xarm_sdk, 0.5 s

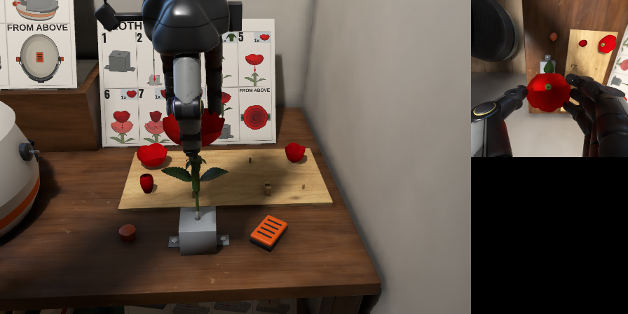R 691 -9 242, 4 1 -100, 96 29 4, 80, tips 0 -54 176, 30 38 178, 0 49 178, -30 40 178. Base. Camera 257 -170 482, 81 19 -55, 23 -97 1
arm.set_servo_cartesian([691.4, -8.7, 242.2, 177.8, 0.1, 106.6])
arm.set_gripper_position(445)
arm.move_thumb(0.0, -53.7, 175.6)
arm.move_index(30.3, 38.2, 177.7)
arm.move_middle(0.0, 49.3, 177.9)
arm.move_ring(-30.3, 39.8, 177.9)
base.move(0.0, 0.0, 0.0)

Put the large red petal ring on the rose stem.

arm.set_servo_cartesian([691.7, -8.0, 229.7, 177.7, 0.1, 106.6])
arm.set_gripper_position(361)
arm.move_thumb(0.0, -39.8, 174.1)
arm.move_index(30.3, 31.3, 176.7)
arm.move_middle(0.0, 41.7, 177.2)
arm.move_ring(-30.3, 30.6, 176.3)
base.move(-0.1, 0.0, 0.0)
